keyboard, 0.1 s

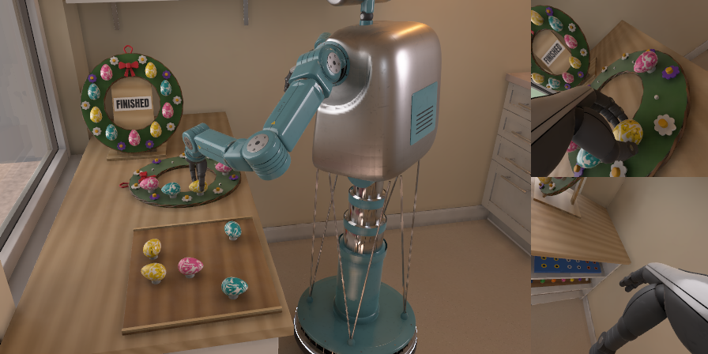R 126 517 1810, 0 100 0, -77 0 64, 96, tips 15 -12 123, 21 106 124, 4 106 125. L -217 669 1308, 0 100 0, 38 0 -93, 33, tips 16 -20 124, 24 -68 125, 7 -69 125. Base. Camera 719, 0 44 90, 100 1 0

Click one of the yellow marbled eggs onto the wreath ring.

L> r3 x15
